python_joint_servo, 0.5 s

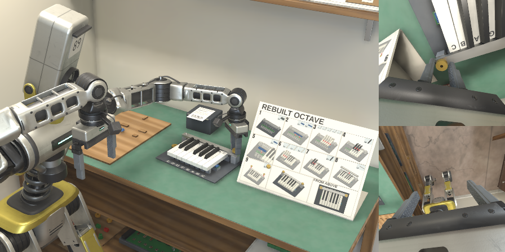R joints 140 35 -99 106 -46 99 -109, 322 -113 341, 0 0 -100, 0 -100 0, 110. L joints 38 81 -34 73 83 -89 -142, 386 590 66, 5 -1 -100, -75 65 -5, 31. Torso joints 406. Base. Camera 1093 -970 1033, -45 77 -46, 86 51 2
right.servo_j([2.437, 0.608, -1.721, 1.845, -0.795, 1.720, -1.898])
right.gripper.move(0.110)
left.servo_j([0.670, 1.419, -0.602, 1.280, 1.455, -1.560, -2.487])
left.gripper.move(0.031)
torso.move(0.406)
base.move(0.000, 0.000, 0.000)

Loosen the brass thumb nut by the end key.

right.servo_j([2.437, 0.608, -1.722, 1.848, -0.795, 1.719, -1.897])
left.servo_j([0.699, 1.427, -0.642, 1.280, 1.469, -1.550, -1.830])
left.gripper.move(0.000)
